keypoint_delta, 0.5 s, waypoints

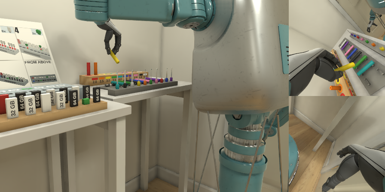R 533 540 1109, 0 100 1, -61 -1 80, 96, tips 15 -12 123, 21 106 124, 4 106 125. L -147 1 1012, -12 98 17, -62 6 -78, 11, tips 15 -34 124, 24 -60 125, 6 -60 125. Base. Camera 962, 0 19 98, 100 -2 0

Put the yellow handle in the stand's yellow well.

R500500500t500500500i500500500 L520504554434466548420469532t501491497i499503499m501505498 B500500500
